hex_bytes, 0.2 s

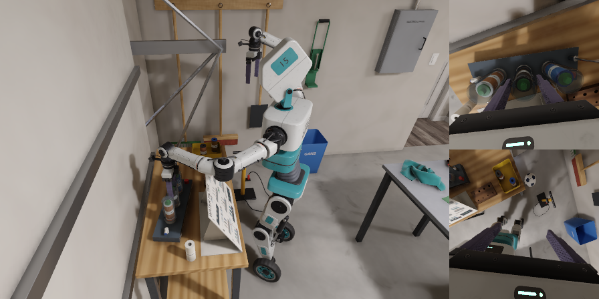R 172 564 1575, 0 100 0, 45 0 89, 128. L -264 961 1003, 0 100 0, 5 0 100, 69. Base. Camera 1105, 0 57 82, 100 -1 0

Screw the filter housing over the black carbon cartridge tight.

8008008008008008000008008017FD7FF7F427A762800800800
